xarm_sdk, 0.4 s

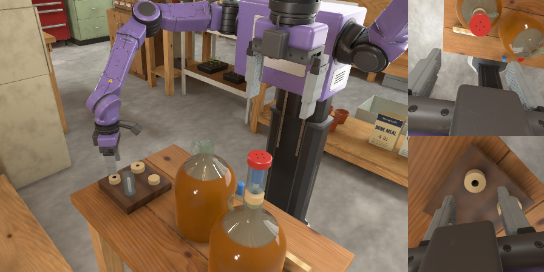R 582 -254 99, 0 0 -100, -64 -77 0, 60. L 530 253 479, 0 0 -100, 0 -100 0, 94. Base. Camera 952 490 692, -62 -59 -52, -70 71 2
right.set_servo_cartesian([581.5, -253.6, 99.3, -179.9, 0.2, -39.8])
right.set_gripper_position(543)
left.set_servo_cartesian([529.9, 252.7, 478.9, -180.0, -0.1, 0.0])
left.set_gripper_position(850)
base.move(0.0, 0.0, 0.0)

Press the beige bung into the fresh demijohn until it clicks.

right.set_servo_cartesian([585.2, -254.9, 81.7, -179.8, 0.1, -39.8])
left.set_servo_cartesian([529.8, 252.7, 478.9, -180.0, 0.0, 0.0])
base.move(0.1, 0.0, 0.0)
